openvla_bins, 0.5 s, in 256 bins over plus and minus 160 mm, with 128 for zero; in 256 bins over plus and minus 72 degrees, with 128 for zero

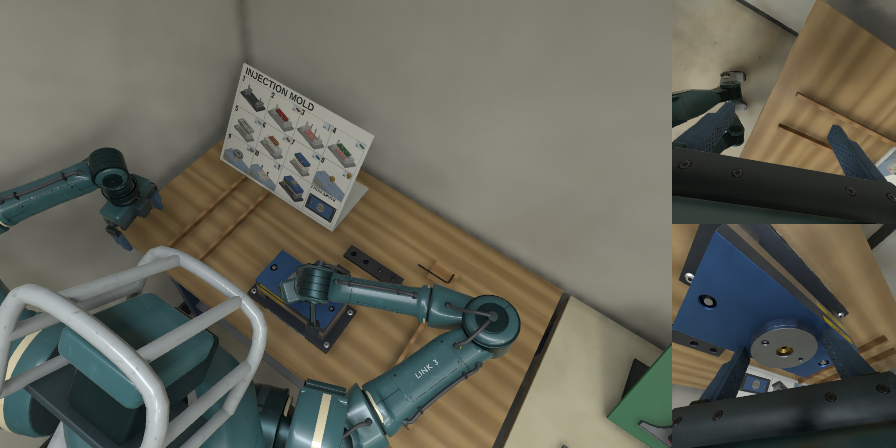R -77 144 989, -20 16 97, -94 25 -24, 86. L -446 2 995, -7 52 85, 37 -78 51, 110. Base. Camera 1042, 7 -52 -85

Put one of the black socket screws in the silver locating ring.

162 103 116 120 137 137 100 128 128 128 128 128 128 255 128 128 128
